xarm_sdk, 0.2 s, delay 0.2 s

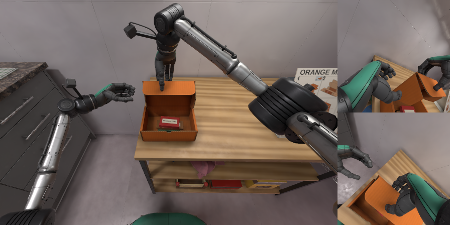R 565 30 995, -33 1 -94, 94 14 -32, 48, tips 15 13 125, 21 75 126, 4 76 125, -13 71 122, -27 73 109. L 571 161 944, 7 -97 -24, -100 -6 -4, 46, tips 15 -16 124, 21 -77 125, 4 -77 125, -13 -77 122, -27 -79 109. Base. Head 0 39. Camera 144 0 1285, 68 0 -73, 0 -100 0
right.set_servo_cartesian([564.5, 30.4, 995.2, -161.1, -3.4, 97.4])
right.set_gripper_position(421)
right.move_thumb(14.9, 13.0, 124.8)
right.move_index(20.7, 75.4, 125.6)
right.move_middle(3.8, 75.6, 125.2)
right.move_ring(-12.7, 70.9, 121.6)
right.move_little(-27.5, 72.9, 108.9)
left.set_servo_cartesian([570.8, 160.8, 944.2, -169.8, -75.6, -96.6])
left.set_gripper_position(409)
left.move_thumb(15.1, -15.8, 124.5)
left.move_index(20.6, -77.1, 125.5)
left.move_middle(4.0, -76.7, 125.3)
left.move_ring(-12.8, -77.2, 121.9)
left.move_little(-27.3, -79.3, 109.4)
base.move(0.0, 0.0, 0.0)
head.move(-0.1, 39.0)

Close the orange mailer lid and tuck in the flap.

right.set_servo_cartesian([566.0, 30.2, 993.6, -161.2, -3.5, 97.4])
right.set_gripper_position(276)
right.move_thumb(15.2, 20.0, 123.8)
right.move_index(20.5, 73.5, 124.6)
right.move_middle(3.8, 74.6, 125.2)
right.move_ring(-12.7, 70.8, 121.6)
right.move_little(-27.5, 72.7, 108.9)
left.set_servo_cartesian([571.0, 160.6, 944.4, -169.8, -75.6, -96.6])
left.set_gripper_position(400)
left.move_thumb(14.9, -16.7, 124.3)
left.move_index(20.7, -77.1, 125.5)
left.move_middle(4.1, -76.7, 125.4)
left.move_ring(-12.8, -77.3, 122.0)
left.move_little(-27.3, -79.4, 109.4)
base.move(0.0, 0.2, 0.0)
head.move(0.0, 39.0)
